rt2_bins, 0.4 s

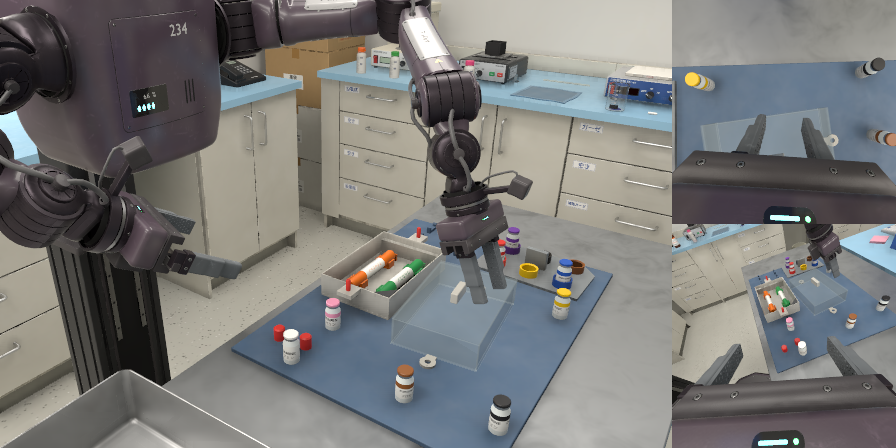R 351 -143 1072, 19 84 -51, 95 -28 -11, 110. L 617 158 955, 38 -5 -92, -13 -99 -1, 46. Base. Camera 868 -600 1420, -52 74 -43, 82 57 0

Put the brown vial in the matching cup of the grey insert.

0 128 127 128 128 128 128 0 111 52 128 127 127 95 149 128 128 128
